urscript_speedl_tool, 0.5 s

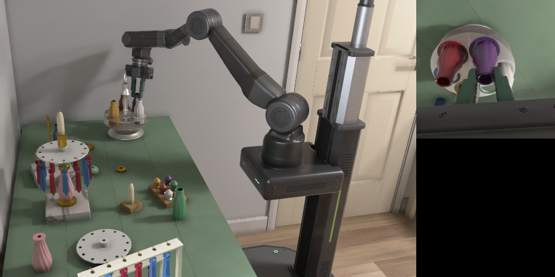R -260 703 1884, -7 97 -25, 96 0 -26, 23. Base. Camera 867, 2 43 90, 100 -6 0

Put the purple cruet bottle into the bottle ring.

speedl(in_tool([0.002, -0.001, 0.008, 0.00, -0.01, 0.00]), a=5)
rq_move(152)
set_base([0.000, 0.000, 0.000])
